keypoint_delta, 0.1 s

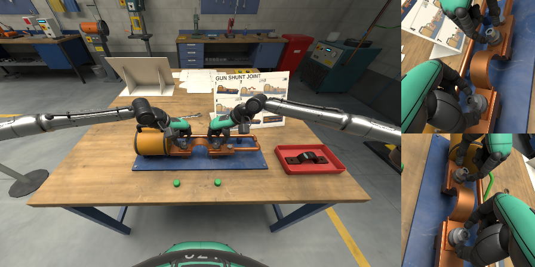R 69 417 376, 1 100 0, -93 1 36, 14, tips 15 26 125, 15 68 125, 7 43 71, -10 41 63, -22 39 57. L -74 417 372, 1 100 -1, -75 0 -66, 13, tips 15 -27 124, 15 -67 125, 6 -43 72, -10 -40 63, -21 -39 58. Base. Head 0 42. Camera 520, 0 70 71, 100 0 0

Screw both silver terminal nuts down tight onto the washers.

R500500500496500513501499488t500500500i500500500m500500502r500501502l501500501 L501501500512500496488500503t500500500i500501500m500500502r500500502l500500501
